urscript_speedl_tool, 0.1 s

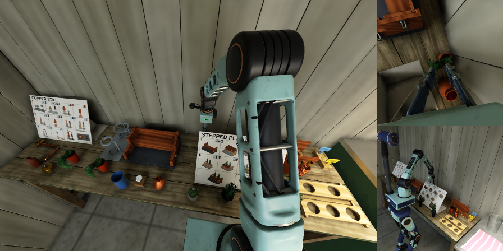R 96 585 563, 3 98 20, 16 -21 97, 34. Base. Camera 759, 0 71 71, 100 0 0

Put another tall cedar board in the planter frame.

speedl(in_tool([-0.232, 0.016, 0.000, -0.12, 0.04, 0.00]), a=5)
rq_move(192)
set_base([0.000, 0.000, 0.00])
